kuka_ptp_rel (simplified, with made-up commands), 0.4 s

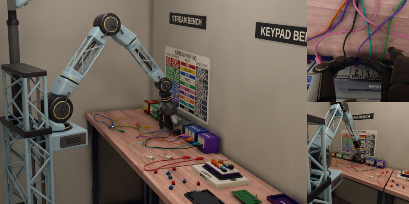R joints -3 33 -11 110 13 25 -95, 741 -78 44, 23 -4 -97, 20 98 1, 9, tips 0 -19 159, 30 94 176, 0 14 161, -30 95 176. Torso joints 469. Base. Camera -899 -2158 818, 57 79 -23, 81 -58 1

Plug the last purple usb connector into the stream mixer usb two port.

PTP_REL {A1 0.16, A2 0.18, A3 0.09, A4 -0.47, A5 0.25, A6 2.04, A7 0.39}
GRIP(17.3)
SET_thumb({thumb_x 0.0, thumb_y -2.3, thumb_z 0.0})
SET_index({index_x 0.0, index_y 1.9, index_z -0.9})
SET_middle({middle_x 0.0, middle_y 3.0, middle_z -0.1})
SET_ring({ring_x 0.0, ring_y 4.1, ring_z -1.0})
